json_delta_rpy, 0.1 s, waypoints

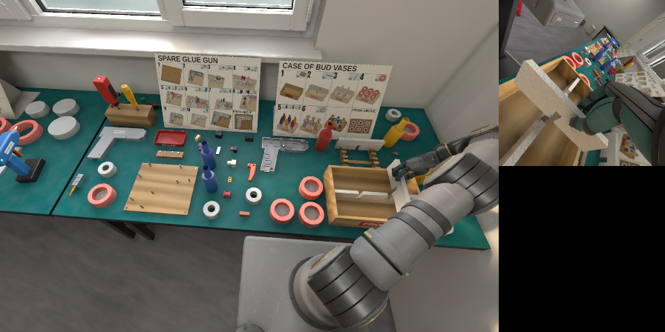R 400 -295 145, 1 4 -100, -1 100 4, 7, tips 13 29 104, 17 49 105, 3 49 105. Base. Head 4 57. Camera 9 163 771, 54 4 -84, 7 -100 0

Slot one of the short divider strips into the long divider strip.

{"arm": {"position": {"x": 0.0, "y": 0.0, "z": -2.0}, "rotation": {"roll": 0.0, "pitch": 0.1, "yaw": -0.4}, "grip": 0.00, "thumb": {"thumb_x": 0.7, "thumb_y": 12.4, "thumb_z": -4.2}, "index": {"index_x": -0.3, "index_y": -6.3, "index_z": -2.9}, "middle": {"middle_x": 0.3, "middle_y": -4.7, "middle_z": -1.9}}, "base": {"forward": 0.1, "left": 0.4, "turn_left": -0.1}, "head": {"pan": -0.7, "tilt": 0.0}}
